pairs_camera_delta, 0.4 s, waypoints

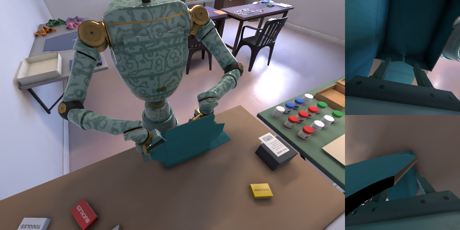R -54 161 736, 44 50 75, -81 58 9, 68. L 153 84 804, 4 69 72, -42 -65 64, 62. Base. Camera 723, -2 -69 -72

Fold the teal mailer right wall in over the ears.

R: position x=+11 y=+8 z=+18 rotation rx=-13.6 ry=-0.6 rz=+6.6 grip=+1 | L: position x=+1 y=+5 z=+6 rotation rx=+0.5 ry=-0.6 rz=-0.4 grip=+1 | base forward=+0 left=+0 turn_left=+0.0
